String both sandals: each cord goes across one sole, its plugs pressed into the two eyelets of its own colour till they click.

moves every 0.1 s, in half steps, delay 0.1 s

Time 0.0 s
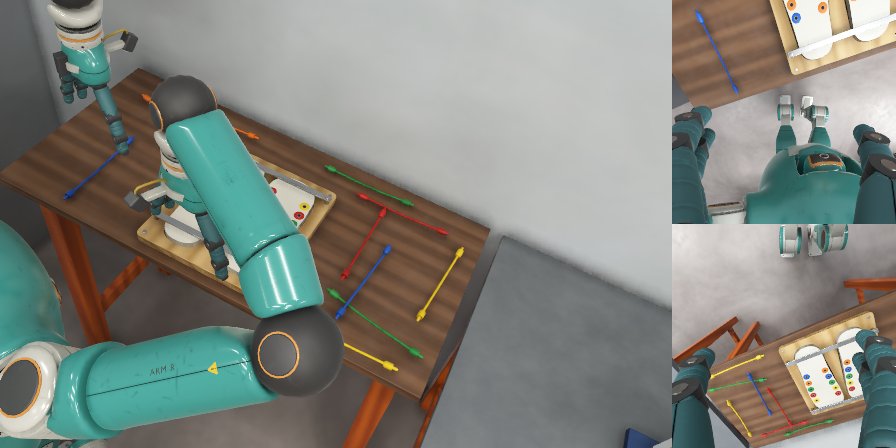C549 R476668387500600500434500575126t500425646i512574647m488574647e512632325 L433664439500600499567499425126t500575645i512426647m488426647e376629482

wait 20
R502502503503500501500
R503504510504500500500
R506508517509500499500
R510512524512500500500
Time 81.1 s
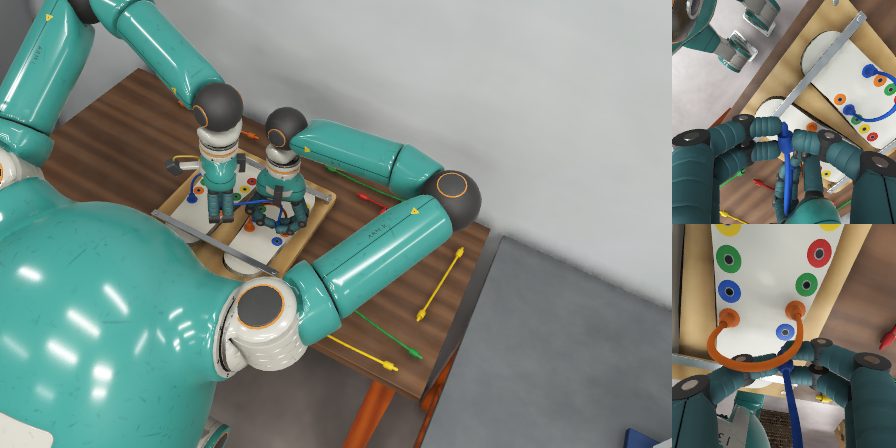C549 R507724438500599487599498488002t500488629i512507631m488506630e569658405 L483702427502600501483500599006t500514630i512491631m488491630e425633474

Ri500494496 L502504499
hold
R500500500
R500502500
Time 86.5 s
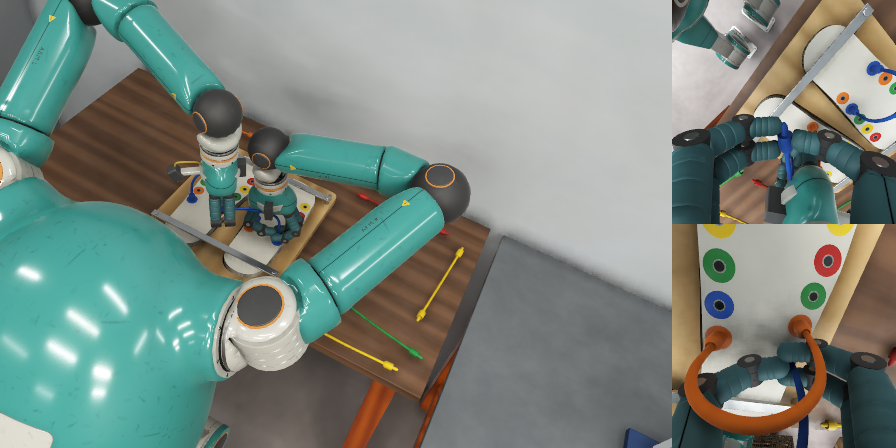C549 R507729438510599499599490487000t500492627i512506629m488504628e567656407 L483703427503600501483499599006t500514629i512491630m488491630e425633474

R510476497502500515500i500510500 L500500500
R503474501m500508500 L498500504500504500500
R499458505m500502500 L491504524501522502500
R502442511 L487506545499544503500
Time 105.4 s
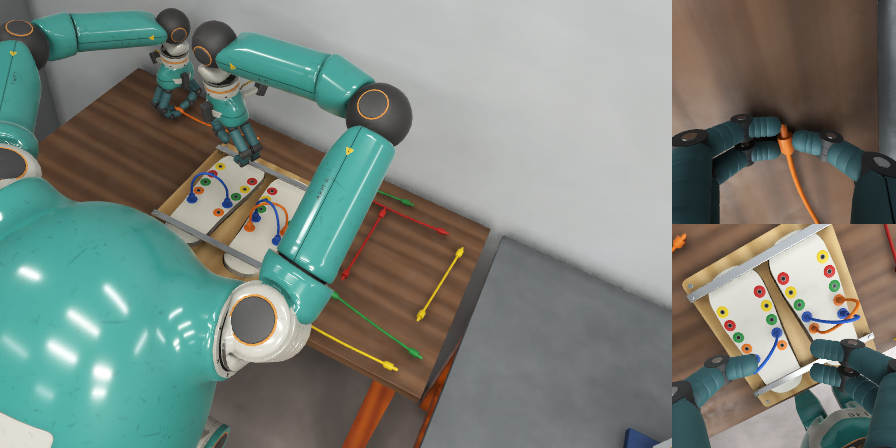C549 R484694460514599504562495422043t500469630i512529631m488529630e538630416 L445740535500600500570500571007t500515629i512490630m488491630e386674490

Li500505498m500505497
hold
Li500506497
hold
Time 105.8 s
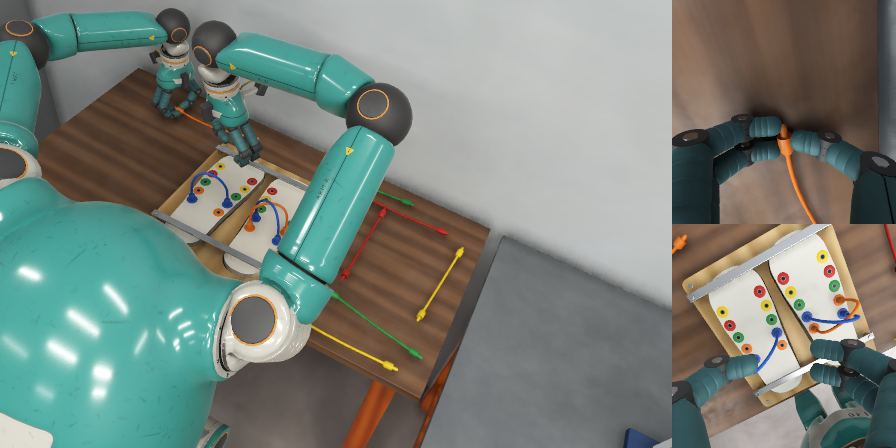C549 R484694460514599504562495422043t500469630i512529631m488529630e538630416 L445740535500600500570500571006t500514629i512490630m488491630e386674490

R500512500 L502486499
R500530500e500506504 L502460499
R500532500 L506432499
R499516498 L514408496
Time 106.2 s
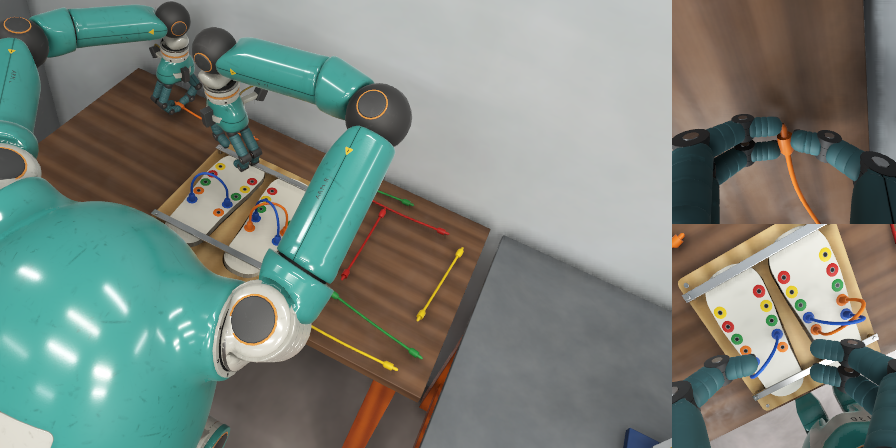C549 R484698460514599504562495422043t500469630i512529631m488529630e538630416 L446734535500600500570500571006t500514629i512490630m488491630e386672490

L520394490500498500500
R500500500 L520390483498496501500
L513392471499494503500
L505396457499490503500
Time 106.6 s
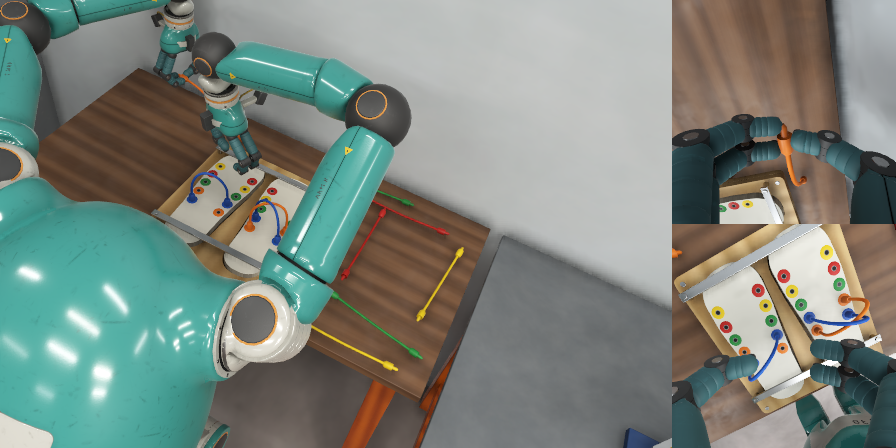C549 R484699459514599504562495422043t500469630i512529631m488529630e538631417 L450711532500600500569500573006t500514629i512490630m488491630e389663489

L496400447499486503500e489450486
L491406438499482503500
L486408434499482503500
L485410432499482503500e482438474
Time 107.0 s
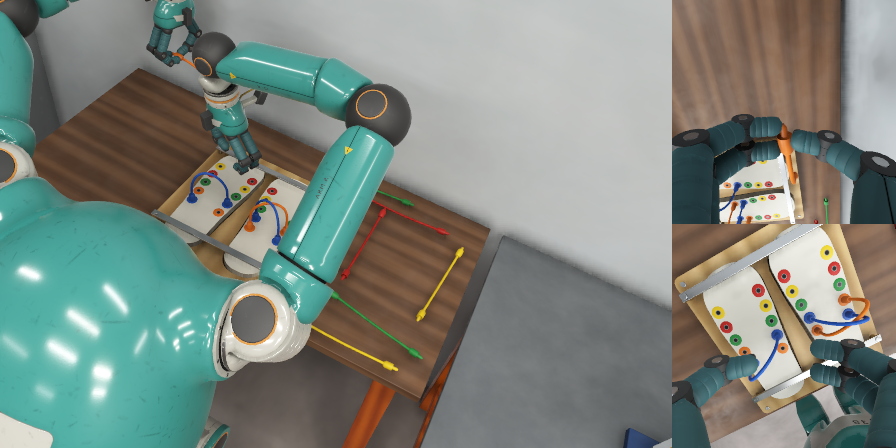C549 R484699460514599504562495422043t500469630i512529631m488529630e538631417 L449690519498600500560501580006t500514629i512490630m488491630e387653486

L486416427498480504500e482430466
L486422419498478504500e485446472
L489438411499476505500t500495498e485466479
L493456399499472505500e484474482
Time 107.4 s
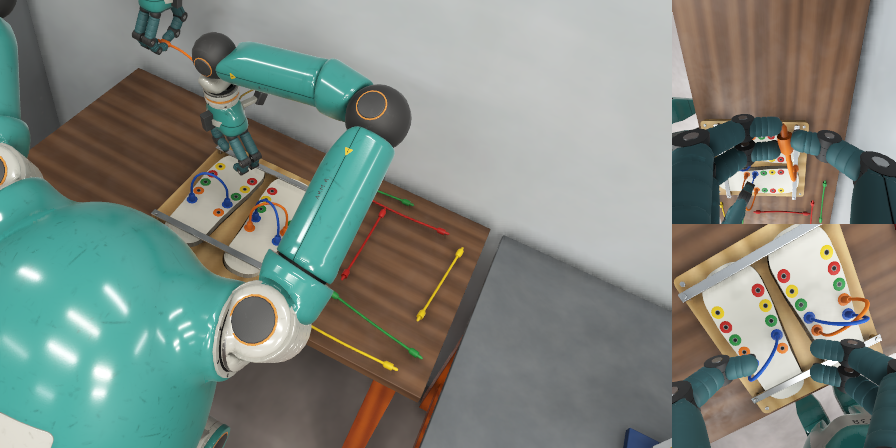C549 R484699459514599504562495422043t500469630i512529631m488529630e538631417 L446672502496600499547503588006t500514629i512490630m488491630e383641480

L495476391499470505500e484476482
L496492385500470504500
L498500384500470504500
L499502386499470505500
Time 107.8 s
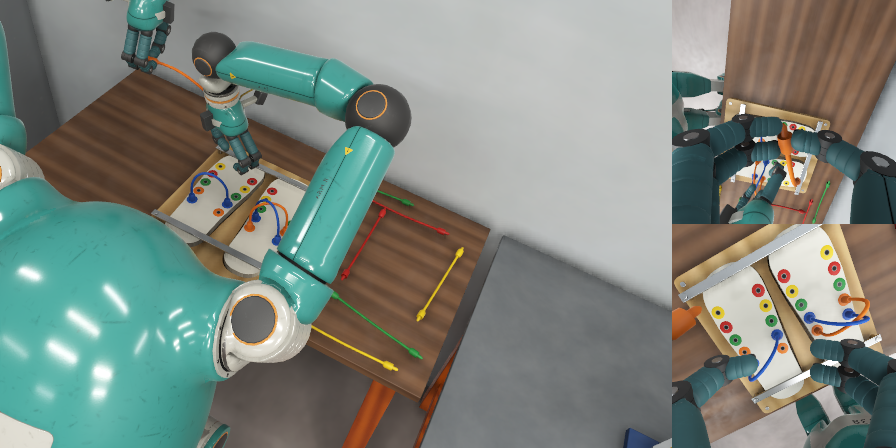C549 R484699459514599504562495422043t500469630i512529631m488529630e538631417 L445667478492600499526503596006t500514629i512490630m488491630e379635476

L500508388499470505500
L499518391500472504500
L501526404500476504500
L500532423499480503500e522498505
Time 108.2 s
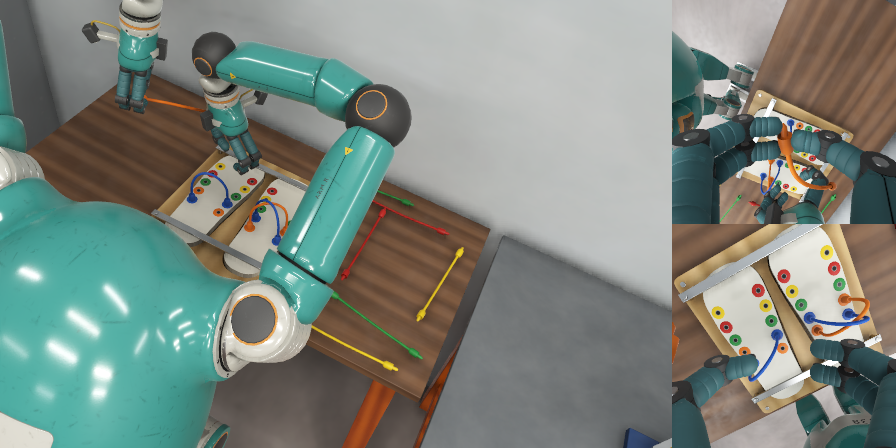C549 R484699460514599504562495422043t500469630i512529631m488529630e538631417 L444670454488599498505503600006t500514629i512490630m488491630e380630473

L501532443498484501500
L501526460498490501500
L502516476498494501500
L501506490
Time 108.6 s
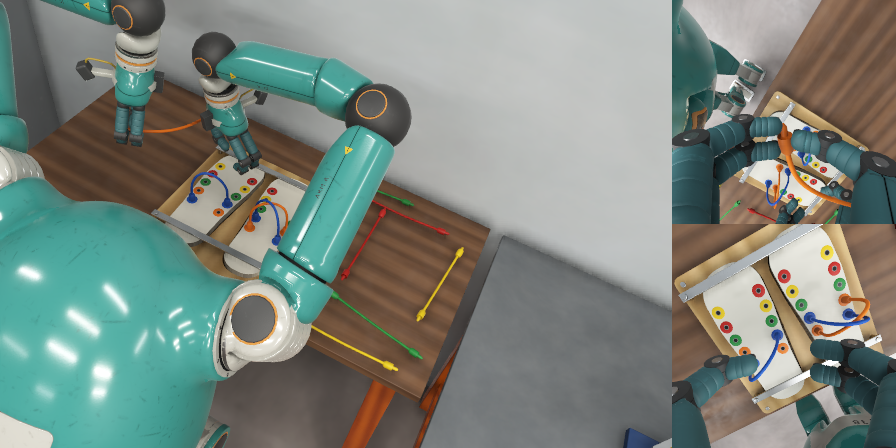C549 R484699460514599504562495422043t500469630i512529631m488529630e538631417 L444676443487599497495502600006t500514629i512490630m488491630e384629474

hold
hold
R519500508 L500500500
R538500517
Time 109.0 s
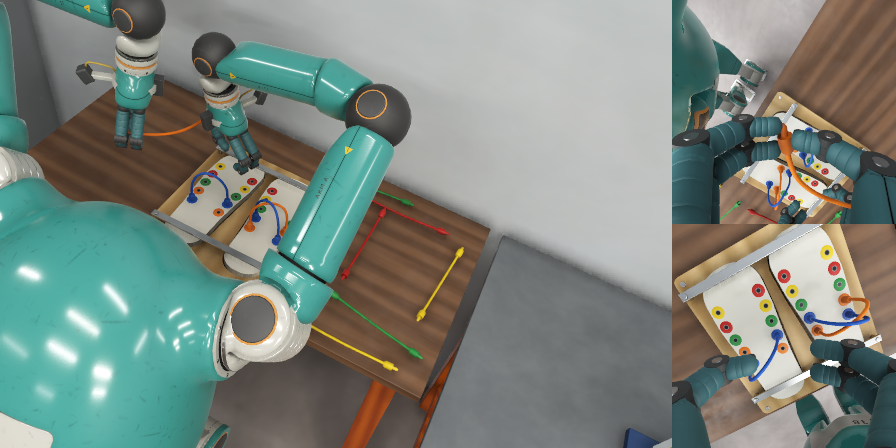C549 R484699460514599504562495422043t500469630i512529631m488529630e538631417 L444676442487599496494503600006t500514629i512490630m488491630e384629474

R548502522498502501500
R547500523
R540500520500500500500
R533500515
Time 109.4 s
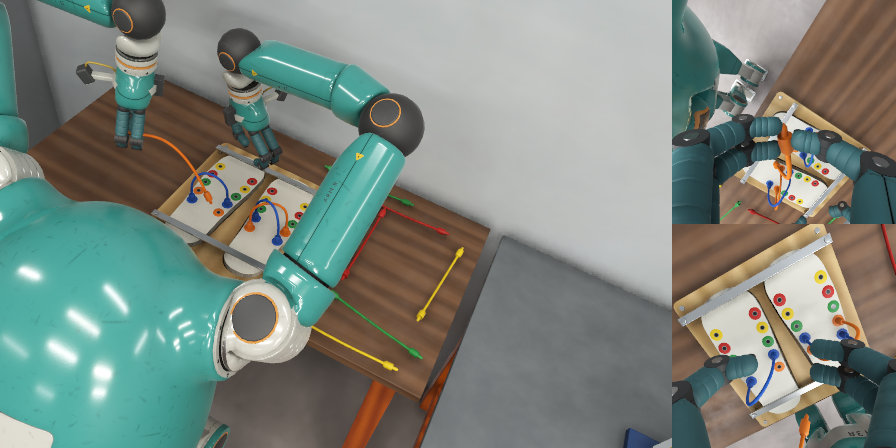C549 R494699465513599503562495421043t500469630i512529631m488529630e543633415 L444676442487599496494503600006t500514629i512491630m488491630e384629474

R519500508
hold
hold
hold
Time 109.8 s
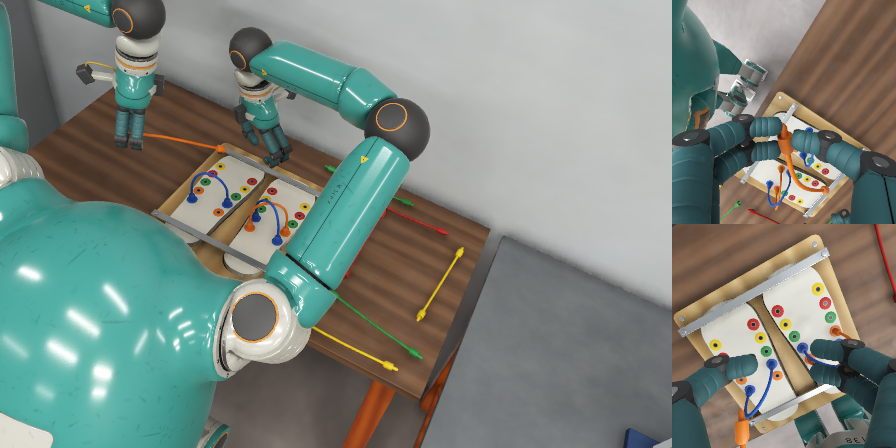C549 R498699466513599504562495422043t500469630i512529631m488529630e545634415 L444676442487599496494503600006t500514629i512491630m488491630e384629474

hold
Lt500495498i500506496
hold
hold
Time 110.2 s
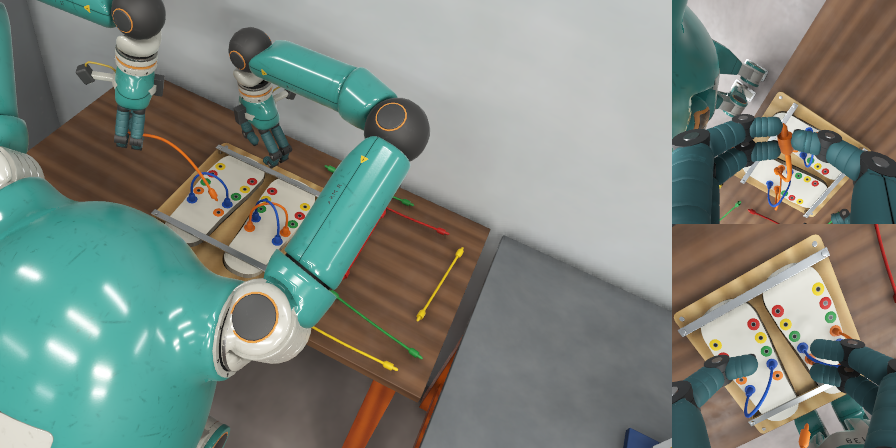C549 R497699466513599504562495422043t500469630i512529631m488529630e545634415 L444676442487599496494503600006t500514629i512491630m488491630e384629474

hold
hold
hold
hold
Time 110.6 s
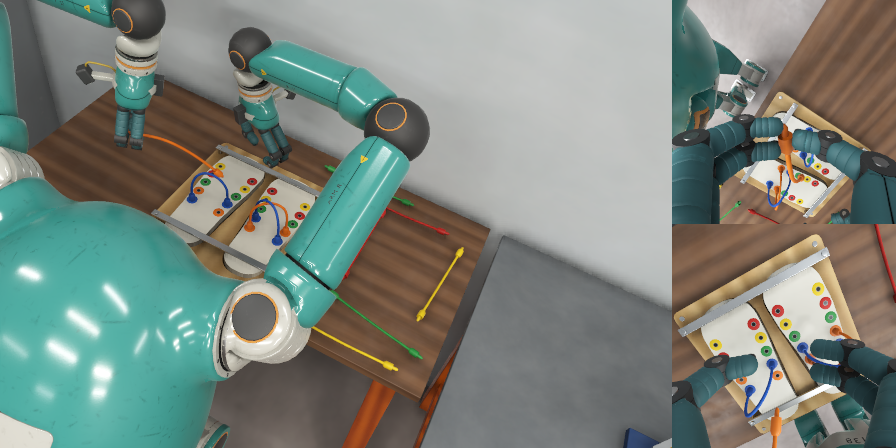C549 R497699466513599504562495422043t500469630i512529631m488529630e545634415 L444676442487599496494503600006t500514630i512491629m488491630e384629474

hold
hold
hold
hold
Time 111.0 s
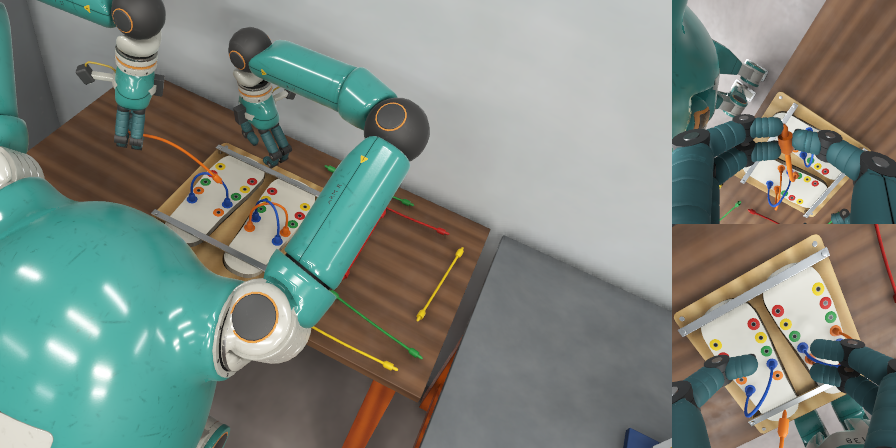C549 R497699466513599504562495422043t500469630i512529631m488529630e545634415 L444676442487599496494503600006t500514630i512491629m488491630e384629474

hold
hold
hold
Lt500494497i500505498
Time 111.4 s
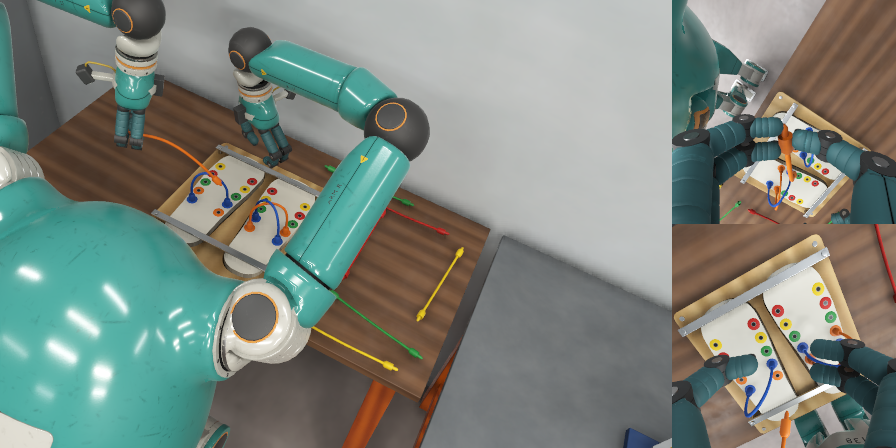C549 R497699466513599504562495422043t500469630i512529631m488529630e545634415 L444676442487599496494503600006t500514630i512491629m488491630e384629474

R496500498t500506500i500495500m500495500
R481500488
R462500476500502500500t500502500i500498500m500498500
R447500466500504500500t500501499i500499499m500499500
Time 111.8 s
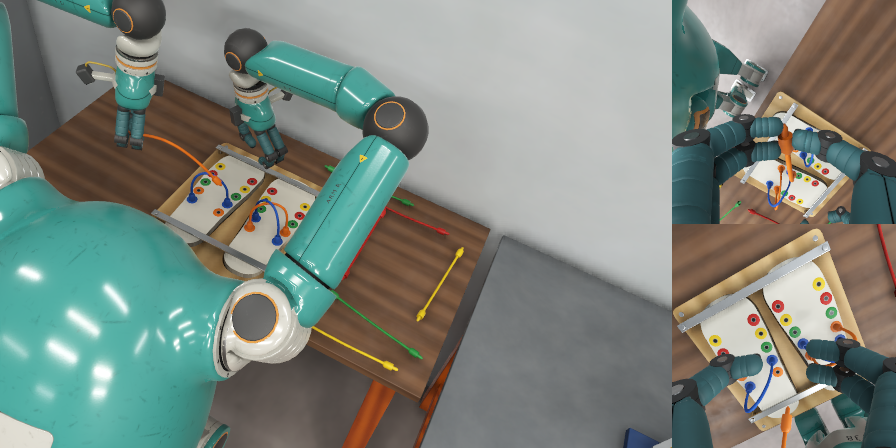C549 R495699464513599504562495421034t500474630i512525631m488526630e545634415 L444676442487599496494503600006t500514630i512491629m488491630e384629474

R439498460499504503500t500501500i500498500m500498500e472480503
R441500461t500500499i500498499
R450500467501502502500t500503499i500495499m500496499
R461500474500504500500t500501500i500499500m500499500e484504512
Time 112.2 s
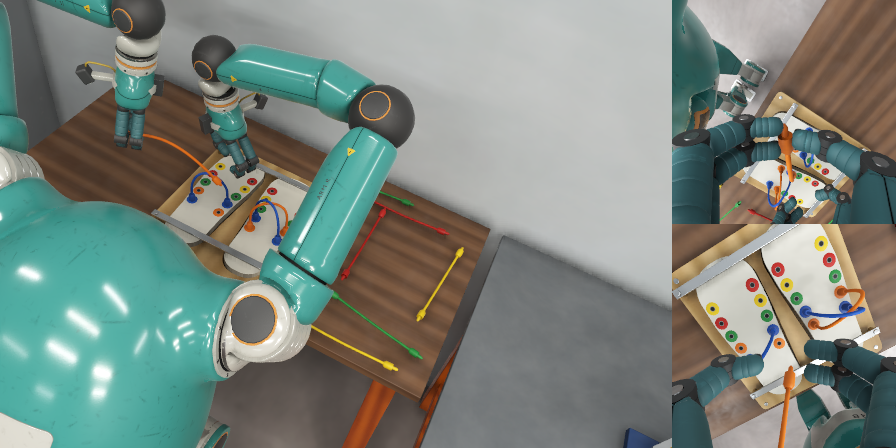C549 R482699456512599503560495420032t500474629i512524630m488524630e539630416 L444676442487599496494503600006t500514630i512491629m488491630e384629474

R471500480i500501501e492514514
R485500490m500501501e499512510
Re502506503
hold
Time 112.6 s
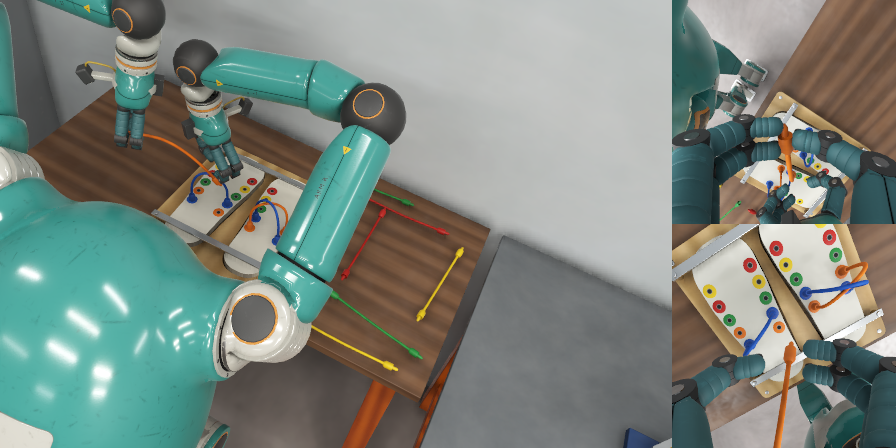C549 R477699452512599503559495419031t500476629i512524631m488523631e536632418 L444676442487599496494503600006t500514630i512491629m488491630e384629474

hold
hold
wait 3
R499516494500502500500t500505500i500495500m500495500
R496530489
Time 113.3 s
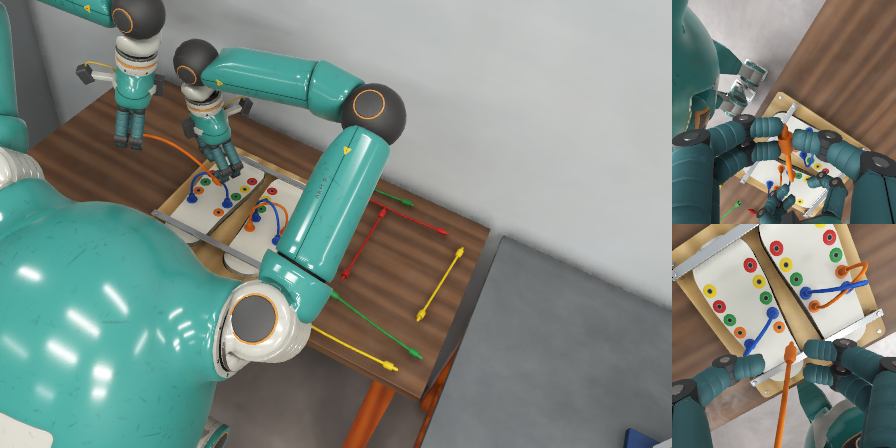C549 R477699452512599503559495419031t500476629i512524631m488523631e537632418 L444676442487599496494503600006t500514630i512491629m488491630e384629474

R496536489500502500500i500495500m500495500
R496532493t500503500i500495500m500495500
R498520497i500495500m500495500 Lt500493496i500504498
Rt500502500i500495500m500495500
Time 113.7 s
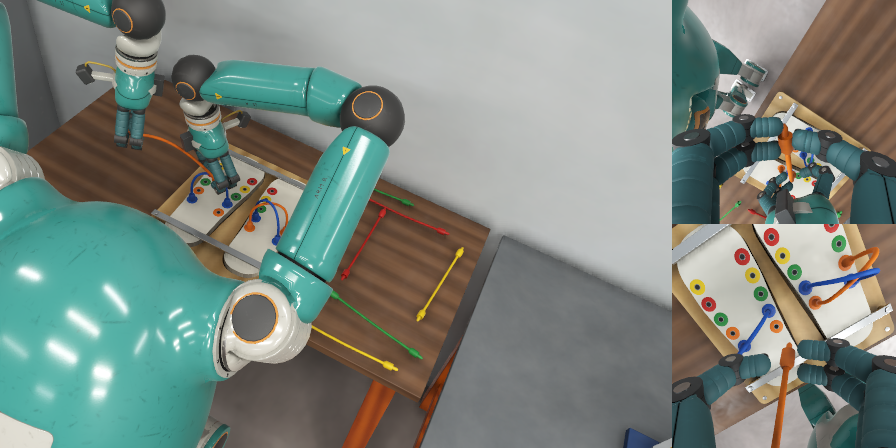C549 R476706450512599503557495418020t500481629i512518631m488518631e537634420 L444676442487599496494503600006t500514630i512491629m488491630e384629474

Rt500503500i500495500m500495500
Rt500504500i500495500m500495500
Rt500504500i500495500m500495500
Rt500504500i500495500m500495500
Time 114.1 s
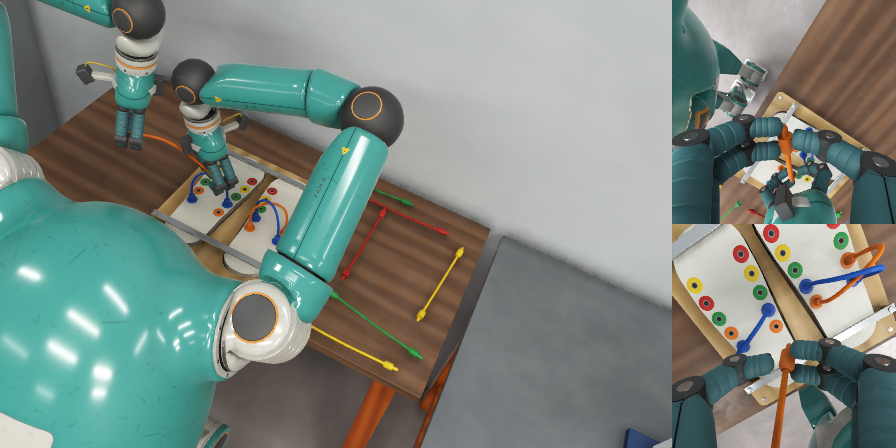C549 R476707450512599503557495418011t500484630i512512631m488512631e537635420 L444676442487599496494503600006t500514630i512491629m488491630e384629474

Rt500504500i500494500m500495500
Rt500500499i500499499m500498499
Rt500502498i500498498m500498498
Rt500505496i500496496m500496497
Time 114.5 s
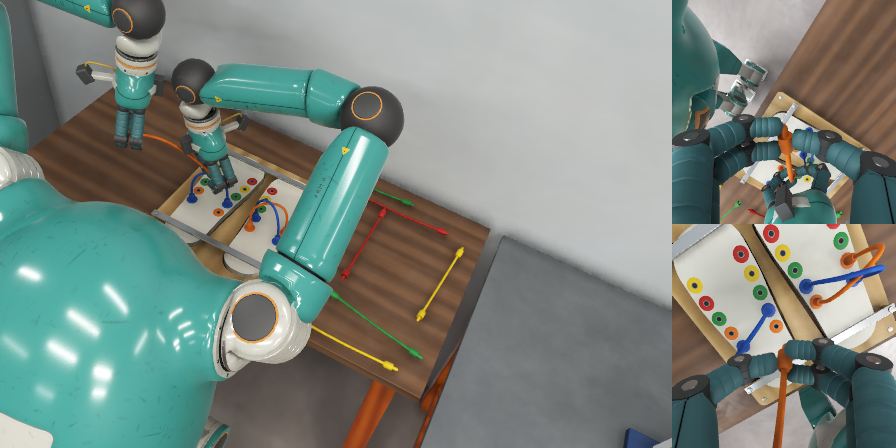C549 R476707450512599503557495418005t500486630i512509632m488508631e537635420 L444676442487599496494503600006t500514630i512491629m488491630e384629474

Rt500507496i500494496m500495497
hold
Ri500494497
R500500500498498501500t500505498m500496498 L500502500
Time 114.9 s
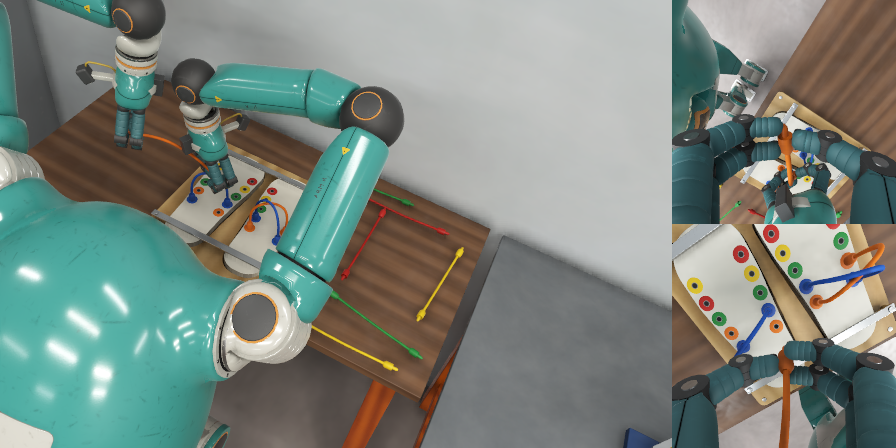C549 R476707450512599503557495418002t500488628i512508630m488506630e537635420 L444676442487599496494503600006t500514630i512491629m488491630e384629474

R502500503496478505500 L507516500495498496500
R501498506491456508500i500493497e517516501 L513532502491494489500
R502498508490440511500 L518548503486492485500
R502500511491430512500 L521558504481492481500
